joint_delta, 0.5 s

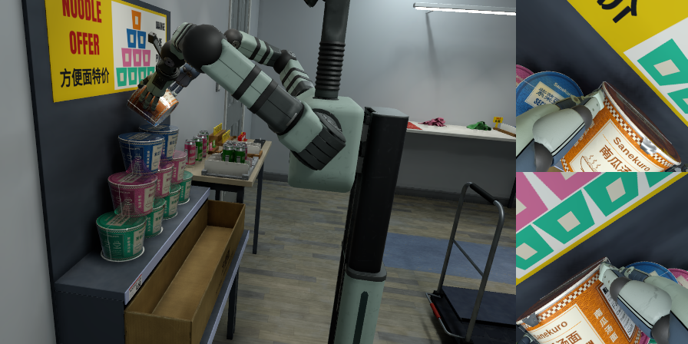R joints 145 53 62 99 52 -23 44, 552 -183 670, 25 88 -40, 64 -46 -62, 26, tips 50 78 71, 28 115 87, 5 120 94, -17 108 94. L joints 127 16 78 88 40 -10 81, 558 -117 673, 21 -97 -14, -54 -23 81, 26, tips 50 -79 71, 27 -113 89, 5 -122 93, -17 -111 92. Torso joints 790. Base. Camera 103 1017 773, 11 -95 -29, -99 -14 7

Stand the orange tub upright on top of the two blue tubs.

R436675492648296648363485t501500500i499497502m500494505r501497502 L538469460645505780522497t500500500i499503502m501502502r501503502 B500500500
